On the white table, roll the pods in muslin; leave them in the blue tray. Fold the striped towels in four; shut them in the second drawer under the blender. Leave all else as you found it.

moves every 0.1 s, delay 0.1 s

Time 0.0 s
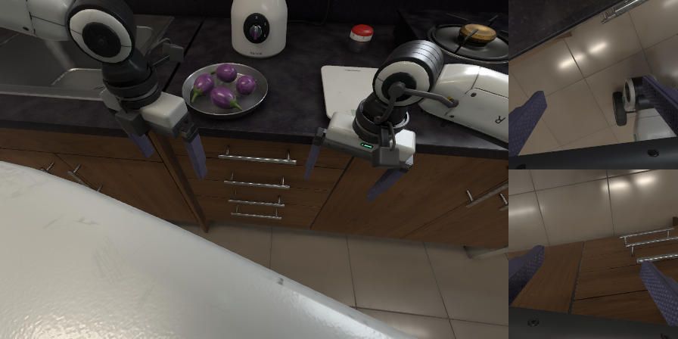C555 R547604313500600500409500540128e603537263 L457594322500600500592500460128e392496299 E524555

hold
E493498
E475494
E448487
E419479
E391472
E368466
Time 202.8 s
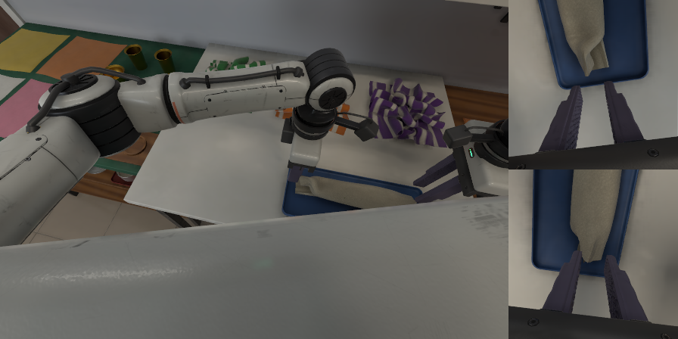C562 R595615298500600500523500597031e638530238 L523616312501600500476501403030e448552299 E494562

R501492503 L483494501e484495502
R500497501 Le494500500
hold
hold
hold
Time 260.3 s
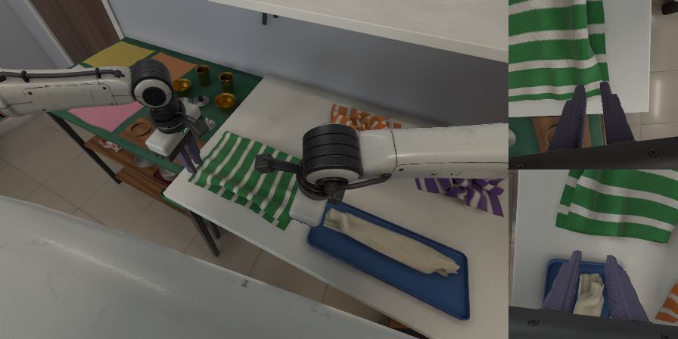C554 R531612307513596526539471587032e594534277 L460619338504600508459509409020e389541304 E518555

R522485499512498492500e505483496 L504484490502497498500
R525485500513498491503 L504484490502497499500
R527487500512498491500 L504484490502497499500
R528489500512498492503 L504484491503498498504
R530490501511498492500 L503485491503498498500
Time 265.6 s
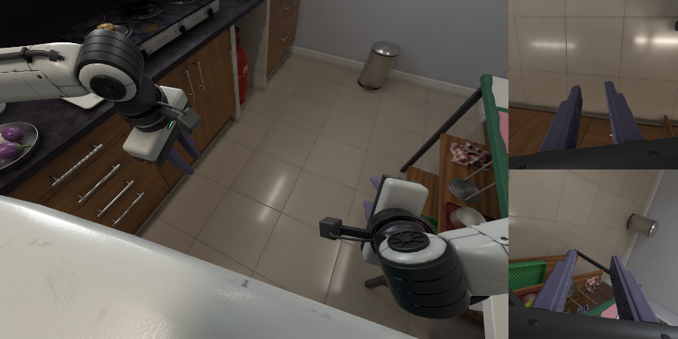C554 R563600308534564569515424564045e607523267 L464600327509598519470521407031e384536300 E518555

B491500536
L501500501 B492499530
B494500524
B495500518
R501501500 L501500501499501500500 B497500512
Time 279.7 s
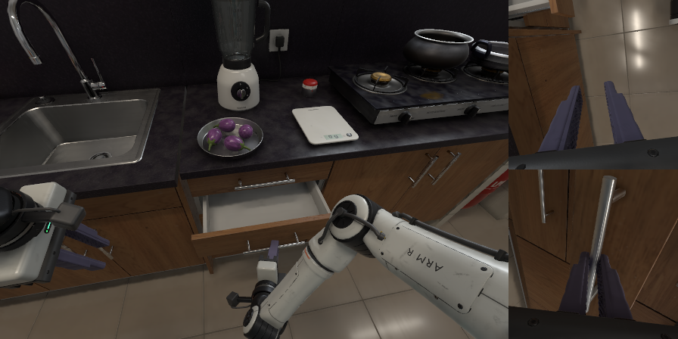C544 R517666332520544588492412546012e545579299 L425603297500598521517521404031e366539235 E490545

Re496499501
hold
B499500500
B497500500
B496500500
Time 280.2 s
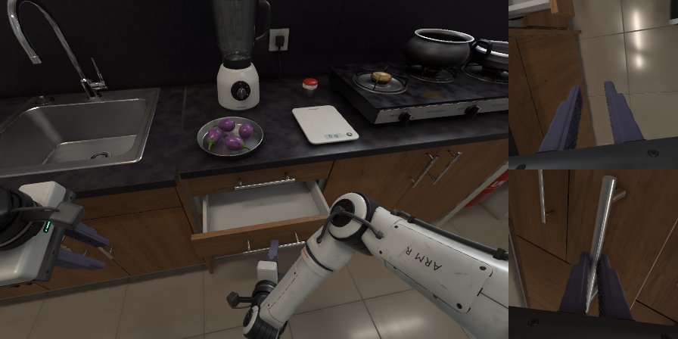C545 R517666332520544588492412546012e544578299 L425603297500598521517521404031e366539235 E490545

B495500500
B494500500
B493500500
B492500500
B490500500
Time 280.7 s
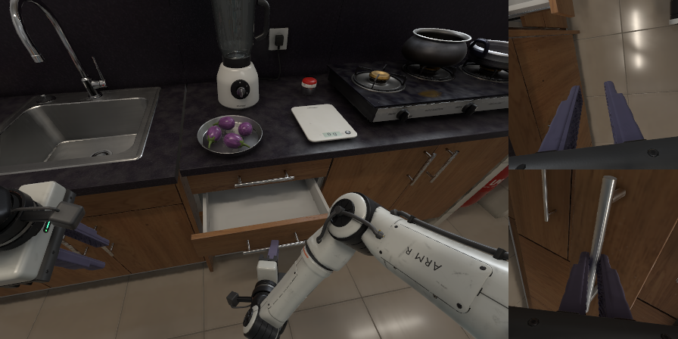C544 R517666332520544588492412546012e544578299 L425603297500598521517521404031e366539235 E490545

B489500500
B489500500
B489500500
B487500500
B486500500
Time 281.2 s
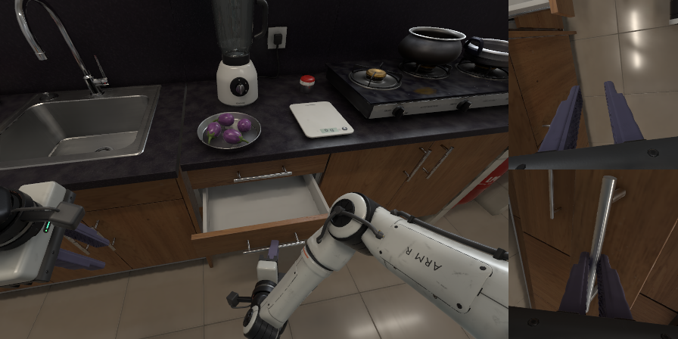C544 R517666332520544588492412546012e544578299 L425603297500598521517521404031e366539235 E490545

B486500500
B486500500
B485500500
B484500500
B484500500
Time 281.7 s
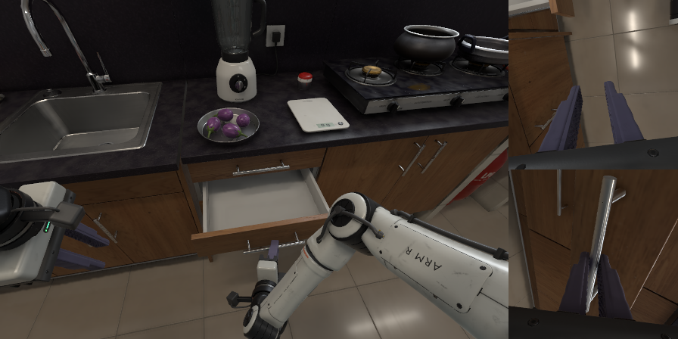C545 R517666332520544588492412546012e544578299 L425603297500598521517521404031e366539235 E490545

B484500500
B484500500
B483500500
B483500500
B484500501
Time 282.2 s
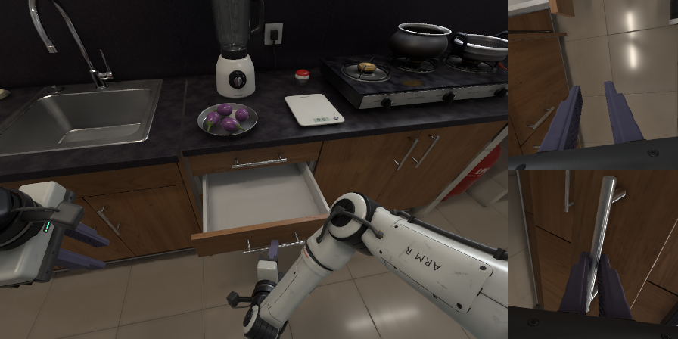C545 R517666332520544588492412546012e544578299 L425603297500598521517521404031e366539235 E490545

B484500501
B484500500
B484500500
B485500500
B485500500
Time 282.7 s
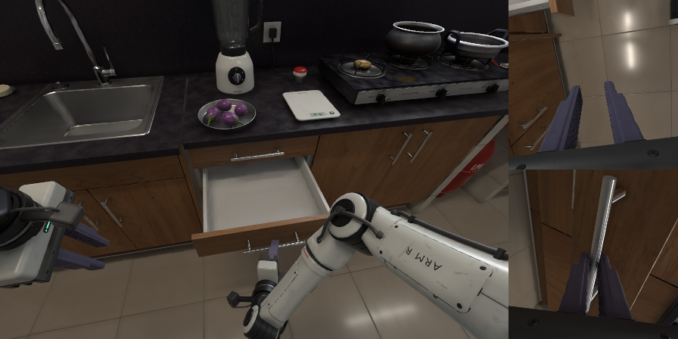C544 R517666332520544588492412546012e544578299 L424603297500598521517521404031e366539235 E490545

B486500500
B487500500
B487500500
B488500500
B489500500
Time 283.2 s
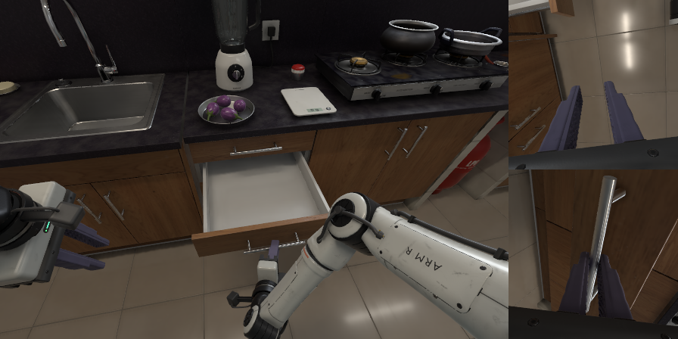C545 R517666332520544588492412546012e544578298 L424603297500598521517521404031e366539235 E490545

B490500500
B491500500
B492500500
B493500500
B494500500
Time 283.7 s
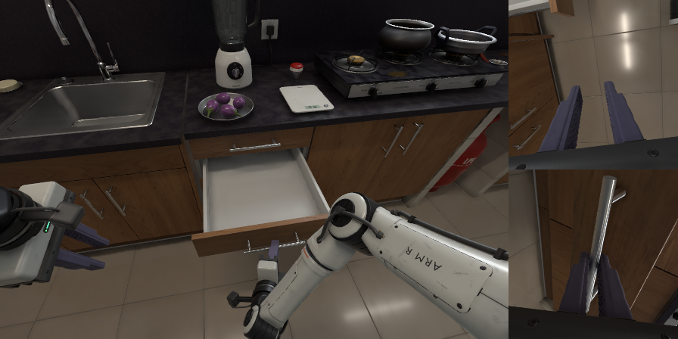C544 R517666332520544588492412546012e544578299 L424603297500598521517521404031e366539235 E490545

B495500500
B496500500
B497500500
hold
hold
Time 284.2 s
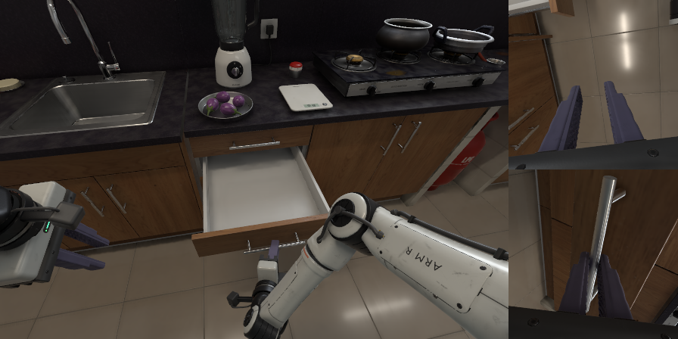C544 R517666332520544588492412546012e544578299 L424603297500598521517521404031e366539235 E490545

hold
R500500500500500500522
hold
hold
hold
hold
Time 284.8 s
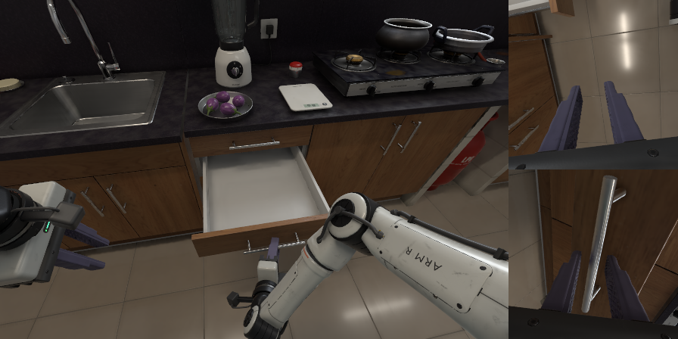C544 R517666332520544588492412546034e544578299 L424603297500598521517521404031e366539235 E490545

hold
R499498496
R496494486
R495491480
R496489481499499499500
R498486486498497498503
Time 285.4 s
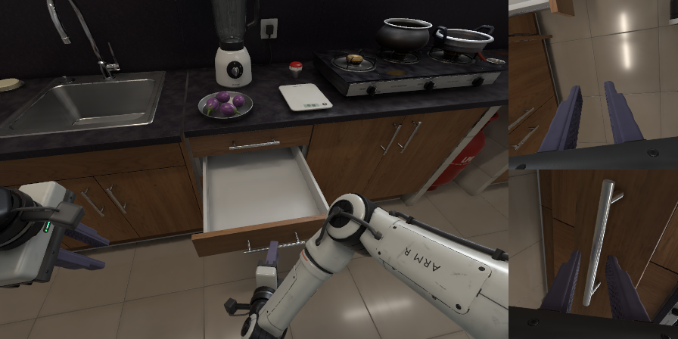C544 R516663327520544587492412546034e543579299 L424603297500598521517521404031e366539235 E490545

R500483492496495497500
R503481496494493495506 L503500501500499500503
R504479497492491494500 L509499503500496499500
R505476498492491494504 L514498504500494498504
R505473498492491494500 L516498505500492498500
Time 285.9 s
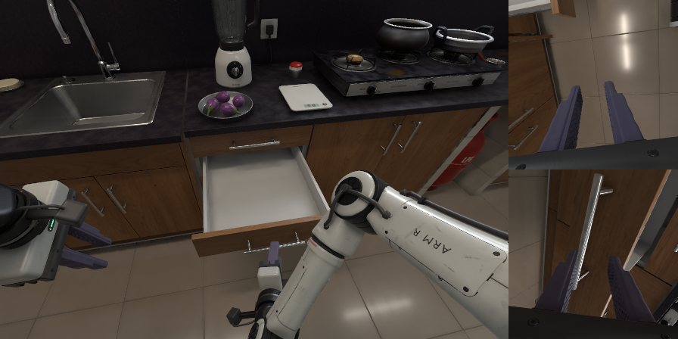C544 R516653322513552585480418553040e546569305 L426603297500598521520521404034e367539238 E490545

R505472498491490494504 L519498506499491498503
R505471500491489493500 L522497506499490498500
R504471501491489493503 L523497507500490497503
R503471501490489493500 L524497508500489497500
R501472501490489492503 L526497508500488497504
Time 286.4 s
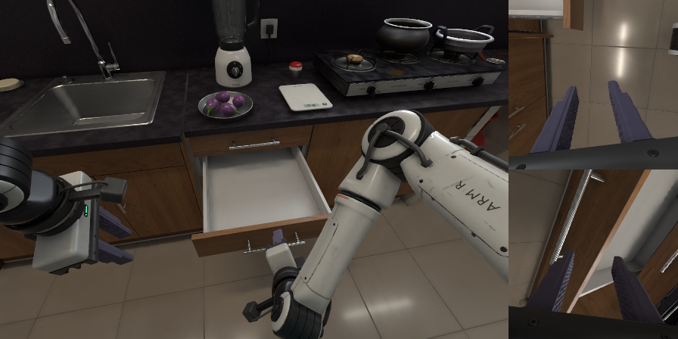C544 R519638321504565576459431560051e554546313 L437601300501598520537519409041e372541250 E490545

R499474503490489492500 L528496508500488497500
R498475506490488493500 L529496508500487496504
R497475508490488493500e533464493 L529496509500487496500e520498526
R495475511489488492505e539477491 L530497509499487496504
R494476514489488493500e536482490 L531496510499486496500
